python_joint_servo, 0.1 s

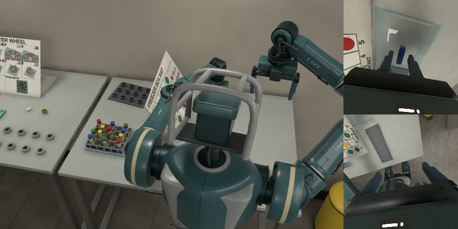R joints 134 33 -82 94 -47 115 -106, 328 -128 447, 0 0 -100, 0 -100 0, 110. L joints 89 2 -93 30 -88 88 34, 634 102 97, 0 0 -100, 11 -99 0, 40. Torso joints 409. Base. Camera -556 -85 1122, 70 24 -68, 30 -95 -2
right.servo_j([2.343, 0.573, -1.436, 1.648, -0.816, 2.009, -1.844])
right.gripper.move(0.110)
left.servo_j([1.553, 0.043, -1.623, 0.525, -1.535, 1.534, 0.597])
left.gripper.move(0.040)
torso.move(0.409)
base.move(0.000, 0.000, 0.000)

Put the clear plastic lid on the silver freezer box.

left.servo_j([1.538, 0.041, -1.626, 0.521, -1.539, 1.519, 0.594])
